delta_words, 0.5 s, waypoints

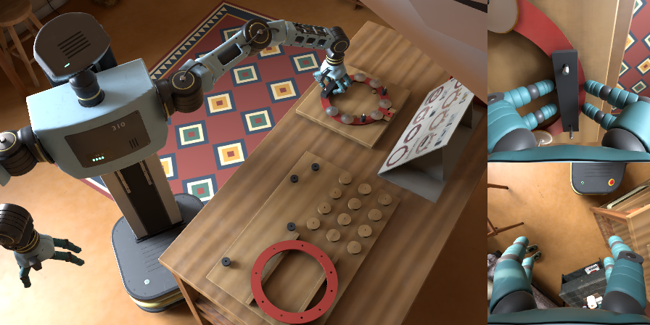R -550 1034 453, 0 100 0, 92 0 40, 112, tips 19 -66 131, 19 66 131, -19 66 131, -19 -66 131. L 231 1223 1192, 1 100 -1, -75 1 66, 35, tips 19 25 110, 19 -26 111, -19 -24 110, -19 26 111. Base. Camera 1248, -6 81 58, 100 7 0

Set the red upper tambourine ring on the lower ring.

R right 0t500500500r500500500 L left 3 up 36 near 7 cw 2 open 3t500502501i500500500m500497501r500501500 B500500500
